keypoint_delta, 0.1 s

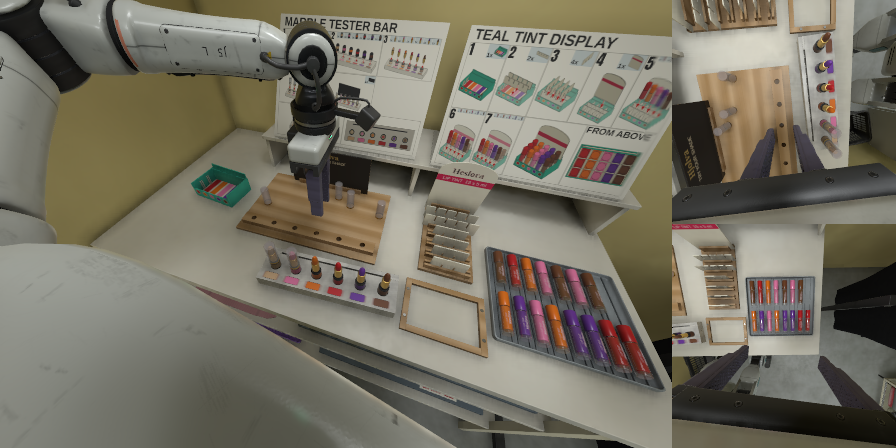R 438 203 86, 0 100 0, 88 0 -47, 128. L -33 342 352, 0 100 -1, -25 -1 -97, 34. Base. Head 28 49. Camera 1335, 0 76 65, 100 0 0

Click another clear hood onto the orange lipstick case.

R500500500500501501500501501 L526514542500501502500499502 B500500500
